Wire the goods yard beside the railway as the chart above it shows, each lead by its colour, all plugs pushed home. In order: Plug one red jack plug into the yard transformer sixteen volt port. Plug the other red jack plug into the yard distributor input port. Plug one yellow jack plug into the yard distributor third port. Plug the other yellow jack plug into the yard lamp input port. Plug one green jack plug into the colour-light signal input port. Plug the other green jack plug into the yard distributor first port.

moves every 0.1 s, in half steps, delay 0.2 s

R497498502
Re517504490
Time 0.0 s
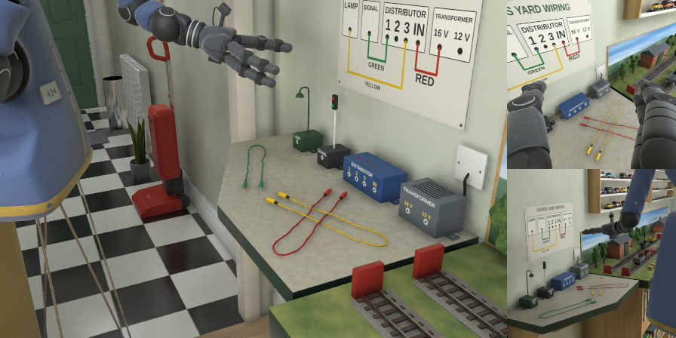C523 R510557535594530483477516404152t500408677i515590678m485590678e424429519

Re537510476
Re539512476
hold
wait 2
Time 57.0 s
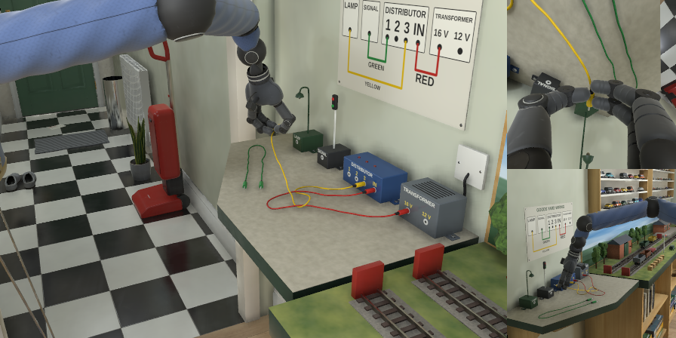C523 R511621604521593531419498559001t500486659i515507660m485512661e466520473

R504546561519528542500
R506546560519528542500t500514491i500491494m500487493
R508546556515526540500
R511542549511520533500
R518530538507512519500
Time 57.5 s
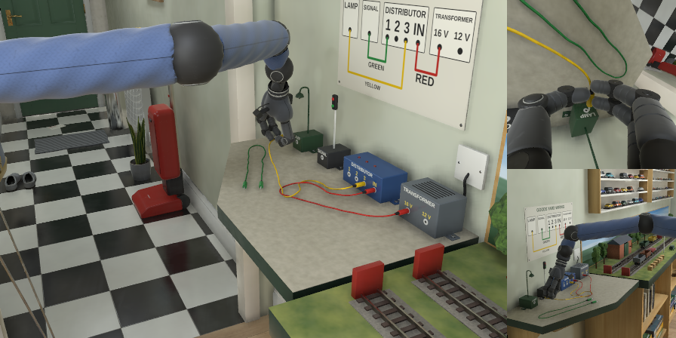C523 R512634621495590544447460575001t500486659i515507660m485512661e467542484

R523518523504506507500t500513492i500492495
R513506511501502502500t500510494i500494497m500490495
R504500502
hold
R497498502
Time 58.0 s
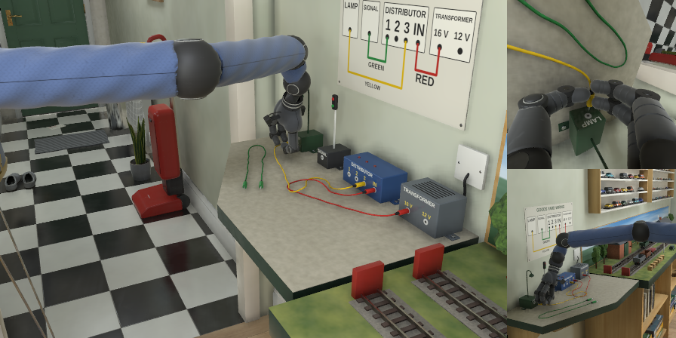C523 R517640628486586548459450577001t500486659i515507660m485512661e465552496

hold
hold
hold
R502498503
R506498506
R506498506
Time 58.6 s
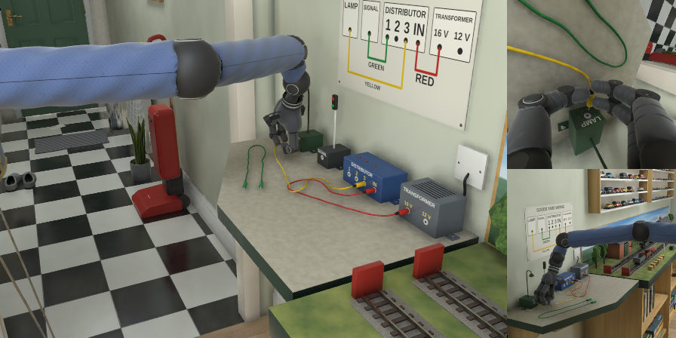C523 R517640628486586548459451577001t500486659i515508660m485512661e465552496

R507496503
R507496503
R508498505
R507498508
R507498508
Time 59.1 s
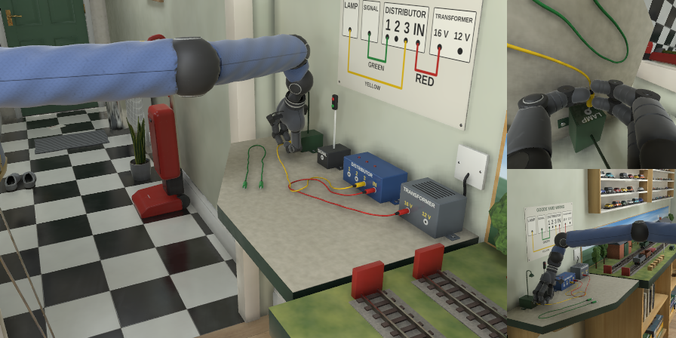C523 R519640629486586548459451577001t500486659i515508660m485512661e464551499

R509498507501500497500t500511494i500493496m500489495
R511498507t500512493i500492495m500488494
R512498509t500514491i500491494m500487493
R515498510i500490494
R515498510
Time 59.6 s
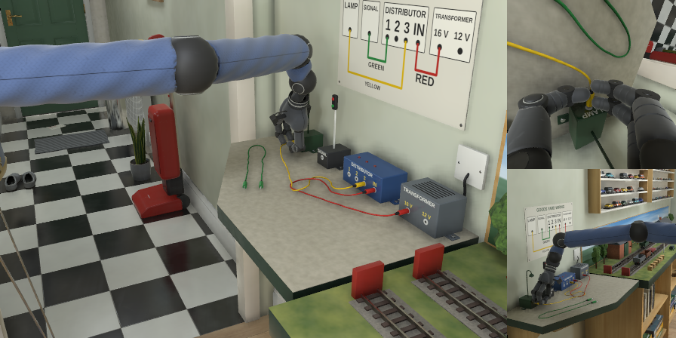C523 R522640630487586549459451576001t500486659i515508660m485511661e463551503

R512496509
R514496508
hold
hold
R508496505t500513492i500492495m500489494
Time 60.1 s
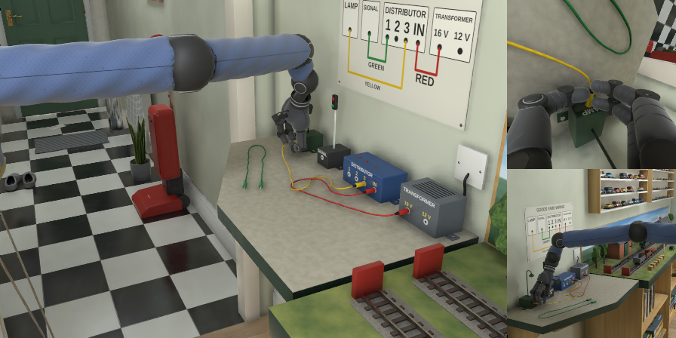C523 R523640631486586549459451576001t500486659i515507660m485511661e462551507

R501496502t500504496i500501498m500498497
R498496501500500500500t500495499i500510500m500507499
R496496500t500491500i500514500m500510499
Rt500490502i500513501m500511500
Rt500494500i500507500m500506500
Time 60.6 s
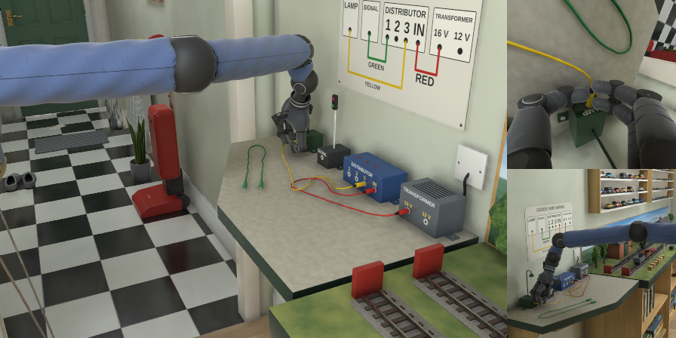C523 R523640631487586549459450577003t500485658i515510659m485512660e463551505

R495496499i500502500
Rt500500499
hold
hold
hold
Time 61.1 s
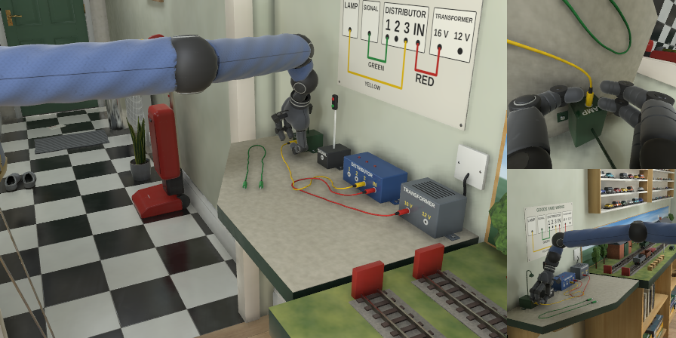C523 R523640631487586549459450576023t500476658i515522660m485522660e463551504

hold
R492484491
R487470478499502498500e509482469
R484464465493514497500
R480462459489526493500
R478466455486536488500
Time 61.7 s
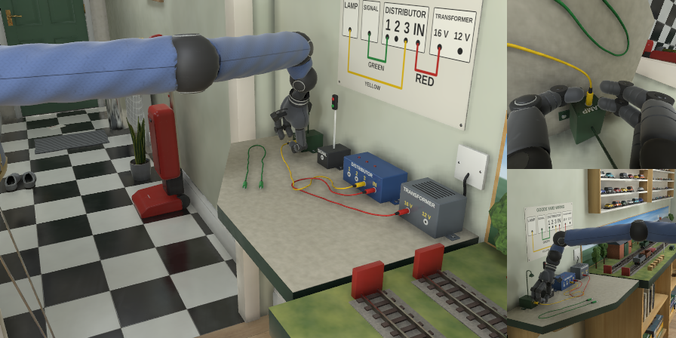C523 R522638629487586549459451577023t500477658i515522660m485522660e464549499

R478466455484542484500
R478472455485546483500
R478476455489548486500e504476467
R477480451494550490500
R478482448498552492500
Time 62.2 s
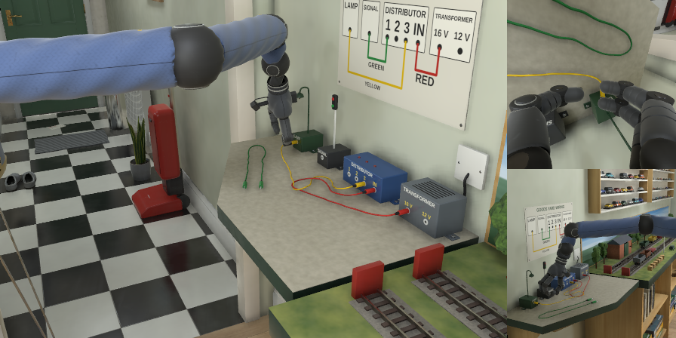C523 R517629616513592537484465592023t500477658i515522660m485522660e468543482

R477488446503552498500
R477492446507550503500e504504467
R479494445510550508500e502484464
R479496445512548512500e502478464
R480498447512548516500e499466463
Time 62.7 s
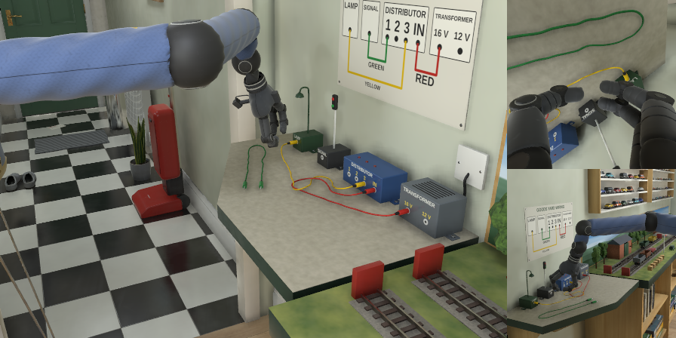C523 R513625602532591527523465591023t500477658i515522660m485522660e469540471

R481504446510548520500e500480472
R482506448505546523500e499488479
R483510449500544528500e497476488
R484512454498544532500e494456501
R486512457494542532500e492452514
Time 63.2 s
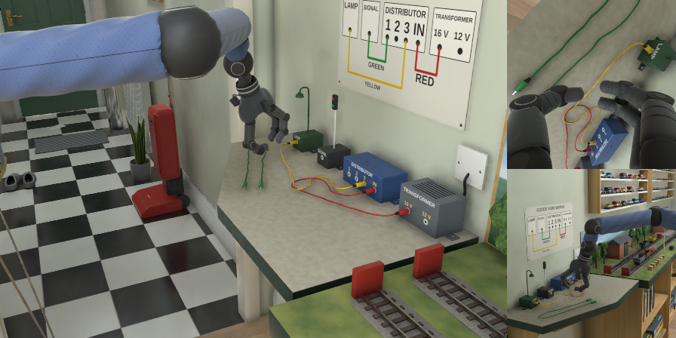C523 R507626586530593521568464564023t500477658i515522660m485522660e468534462

R488514461487540533500e491454531
R488516461486538534500e491458543
R489518462485536533500e490464546
R491518466485532530500e493480546
R493516476487524522500e496496540
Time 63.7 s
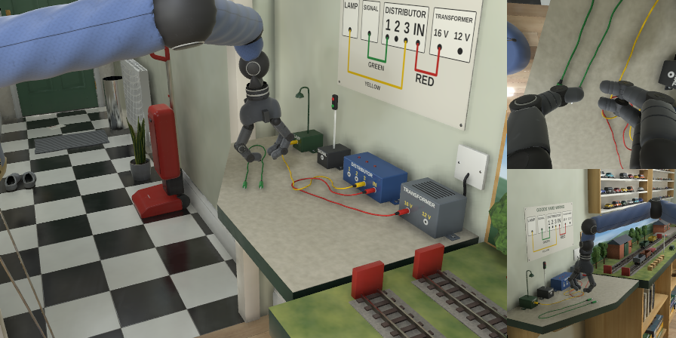C523 R503631573507599508594491532023t500477658i515522660m485522660e466521465

R492516486489514513500e498506532
R493510492494506506500e500508523
R497502499
hold
hold
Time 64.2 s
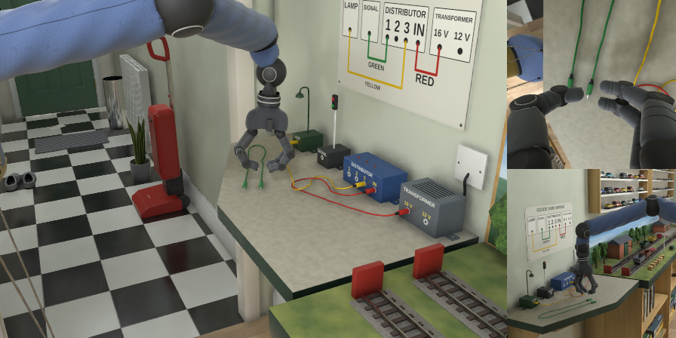C523 R501636567489599499599511514023t500477658i515522660m485522660e465518473

hold
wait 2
R494514501
R492530502
R494538501
R496534500
